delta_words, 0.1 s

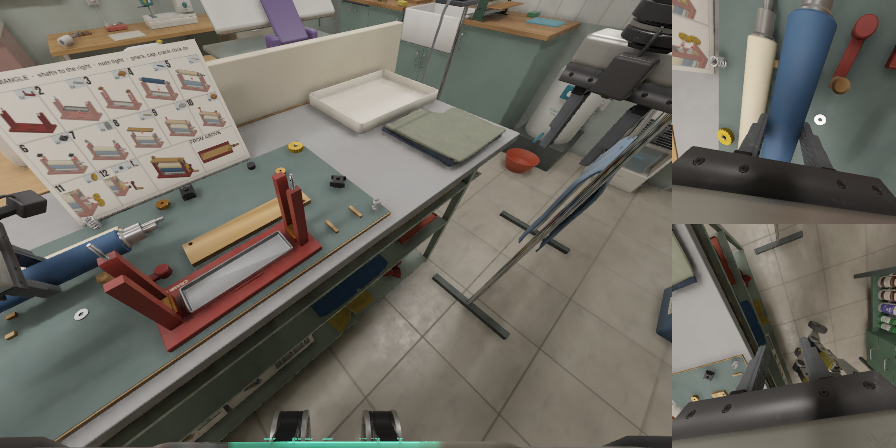R 329 191 302, 0 100 0, 57 0 -82, 43. L -461 344 180, -22 94 26, 60 34 -73, 43. Base. Head 0 50. Camera 1310, 0 77 64, 100 0 0

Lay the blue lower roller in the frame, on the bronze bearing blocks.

R right 1 L right 41 up 41 away 17 cw 1 close 10 B500500500
